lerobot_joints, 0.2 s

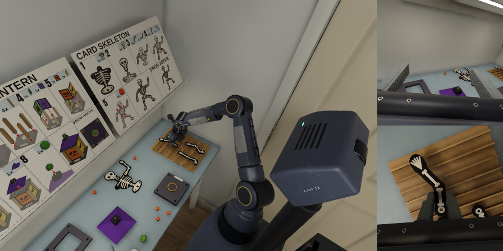R joints 27 46 14 86 132 -36 25, 570 -363 47, 25 -5 -97, -19 -98 0, 20. L joints 62 12 -1 142 91 77 11, 361 306 246, 92 -39 -7, -38 -92 6, 110. Torso joints 512. Base. Camera 68 346 1053, 36 -61 -70, -81 -58 10
{"right_j1.pos": 27.0, "right_j2.pos": 45.6, "right_j3.pos": 13.9, "right_j4.pos": 85.8, "right_j5.pos": 132.4, "right_j6.pos": -36.0, "right_j7.pos": 25.5, "right_grip.pos": 18, "left_j1.pos": 61.7, "left_j2.pos": 12.1, "left_j3.pos": -1.5, "left_j4.pos": 141.9, "left_j5.pos": 91.0, "left_j6.pos": 77.1, "left_j7.pos": 11.3, "left_grip.pos": 100, "t1.pos": 512.2, "forward.pos": 0.0, "left.pos": 0.0, "turn_left.pos": 0.0}

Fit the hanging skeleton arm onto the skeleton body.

{"right_j1.pos": 28.4, "right_j2.pos": 45.6, "right_j3.pos": 18.0, "right_j4.pos": 86.2, "right_j5.pos": 132.3, "right_j6.pos": -37.4, "right_j7.pos": 16.7, "right_grip.pos": 0, "left_j1.pos": 61.7, "left_j2.pos": 12.1, "left_j3.pos": -1.5, "left_j4.pos": 141.9, "left_j5.pos": 91.0, "left_j6.pos": 77.1, "left_j7.pos": 11.3, "left_grip.pos": 100, "t1.pos": 512.2, "forward.pos": 0.0, "left.pos": 0.1, "turn_left.pos": 0.0}
